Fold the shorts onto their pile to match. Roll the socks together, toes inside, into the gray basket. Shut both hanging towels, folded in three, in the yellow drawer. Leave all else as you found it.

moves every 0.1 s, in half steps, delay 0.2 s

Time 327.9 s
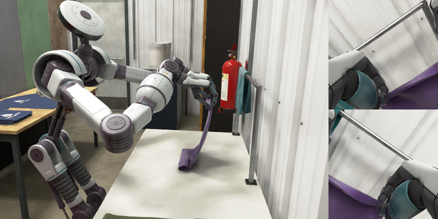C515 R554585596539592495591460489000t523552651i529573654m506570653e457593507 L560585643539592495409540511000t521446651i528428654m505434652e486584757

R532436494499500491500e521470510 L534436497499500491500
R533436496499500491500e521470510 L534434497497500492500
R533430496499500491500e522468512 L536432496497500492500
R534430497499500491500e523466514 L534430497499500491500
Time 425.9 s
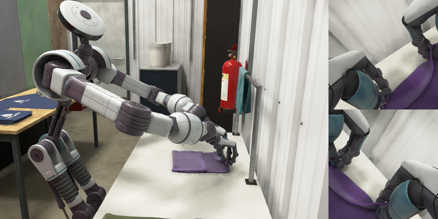C515 R584667608518598508590480538001t521544655i530566656m505564656e470582518 L579665645511599498401511512000t522444651i533435654m506435652e481609746

Ri497474488
R498496501i496477489 L497496499
R494484499501500497500 L496488500501500502500
R490474499 L491480501e506484506
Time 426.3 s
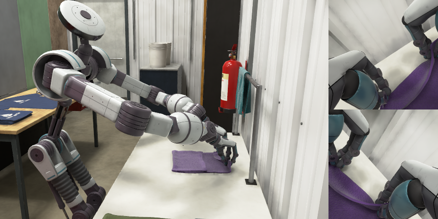C515 R584666608518598508590480538000t519546654i531562655m504562654e470582518 L579665645511599498401511512000t522444651i533435654m506435652e481609746

R486470500502500496500m504489494 L489478502500500504500
R484468501502500496500 L487478501500500504500
R481470500 L487480501500500504500
R480468499501500497500m500488494 L485478502500500504500
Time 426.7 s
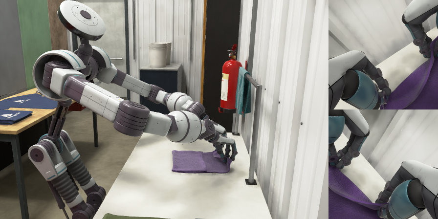C515 R582662608520598509590478538000t519546654i531562655m504562654e469581515 L577662645509600499401510513000t522444651i533435654m506435652e482606747

R477468501502500496500 L482478502500500504500
R472470501502500496500e482490476 L479478501502500506500
R469470501 L477478501502500506500
R465468501499500503500 L472476501501500509500
